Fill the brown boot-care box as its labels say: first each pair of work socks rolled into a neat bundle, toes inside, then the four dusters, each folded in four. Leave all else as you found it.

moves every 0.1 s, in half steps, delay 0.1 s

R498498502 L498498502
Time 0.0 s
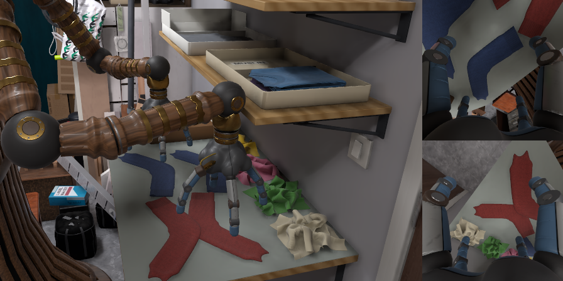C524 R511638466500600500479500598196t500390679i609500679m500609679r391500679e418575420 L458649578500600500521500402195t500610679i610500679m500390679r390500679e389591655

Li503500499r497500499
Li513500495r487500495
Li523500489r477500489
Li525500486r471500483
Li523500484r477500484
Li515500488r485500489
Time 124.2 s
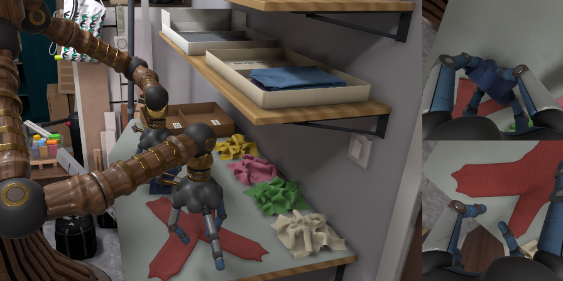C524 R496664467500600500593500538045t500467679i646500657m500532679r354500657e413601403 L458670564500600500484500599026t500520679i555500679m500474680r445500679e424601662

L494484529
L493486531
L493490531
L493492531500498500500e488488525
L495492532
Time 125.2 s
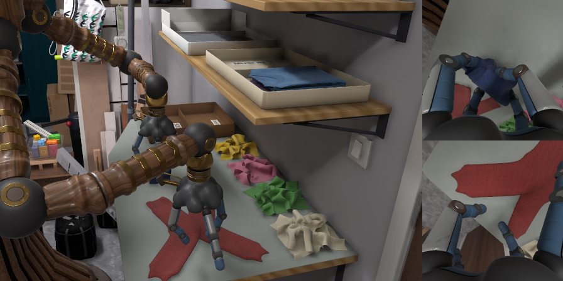C524 R496664467500600500593500538045t500467679i646500657m500532679r354500657e413601403 L456665579500600500483500599026t500520679i555500679m500474679r445500679e416597675

L498500500
hold
hold
hold
L497498506
L493494521500500498500
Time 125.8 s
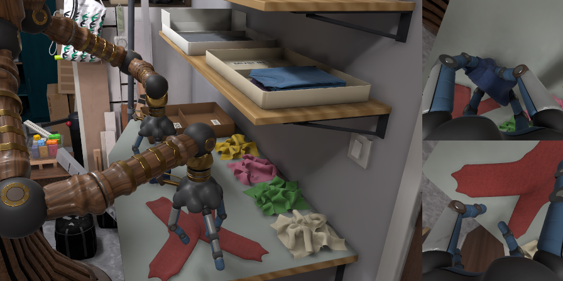C524 R496664467500600500593500538045t500467679i646500657m500532679r354500657e413601403 L456665579500600500483500599026t500520679i555500679m500474679r445500679e416597675

L490492537
L491490547500498498500
L491490549500498498500
L491490547500498498500
L491490547500498498500
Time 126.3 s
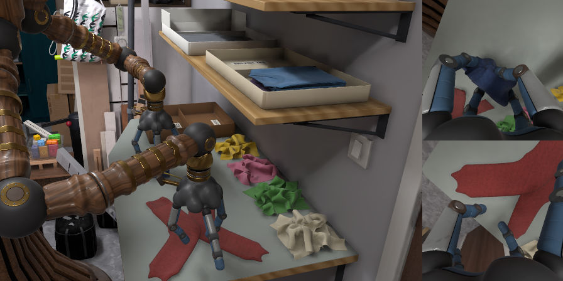C524 R496664467500600500593500538045t500467679i646500657m500532679r354500657e413601403 L455663590502600500482500598026t500520679i555500679m500474679r445500679e409595682

L491490549501500496500
L490490551
L490490551502498498500e466480535
L492490553502498498500e467478533
L492492555e458482536
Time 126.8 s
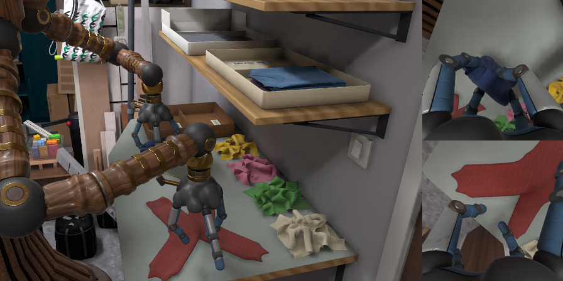C524 R496664467500600500593500538045t500467679i646500657m500532679r354500657e413601403 L453660603505600501481500598026t500520679i555500679m500474679r445500679e399591692

L491492557500500498500e454482534
L491492559501498496500e453480533
L491494559
L491494561503498496500
L490494563
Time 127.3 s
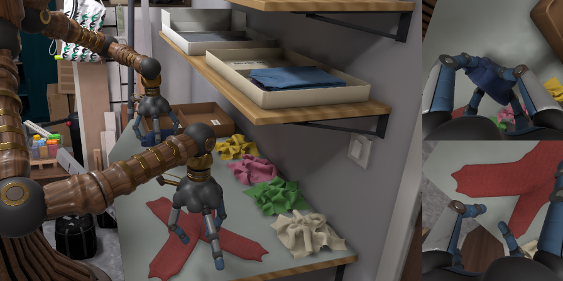C524 R496664467500600500593500538045t500467679i646500657m500532679r354500657e413601403 L451659620507600501480500598026t500520679i555500679m500474679r445500679e386586702

L490496565501498496500
L492498566501498496500
L494498566501498496500
L496498568501498496500
L496498570503498496500
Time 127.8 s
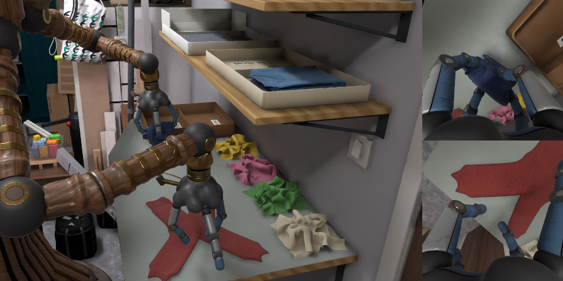C524 R496664467500600500593500538045t500467679i646500657m500532679r354500657e413601403 L450658638511599502478500598026t500520679i555500679m500474679r445500679e370581709

L497498572503498496500
L497498572501498496500
L497498572501498496500
L499496571503498494500
L499498571e460478510
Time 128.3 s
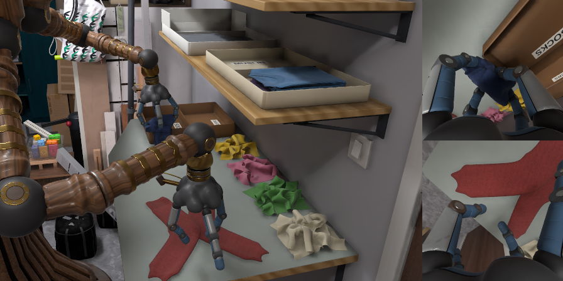C524 R496664467500600500593500538045t500467679i646500657m500532679r354500657e413601403 L449658658514599503477500597026t500520679i555500679m500475679r445500679e354576713

L499498571501498496500
L499498571501498496500
L498498570501498496500
L496498568503498494500
L496498566
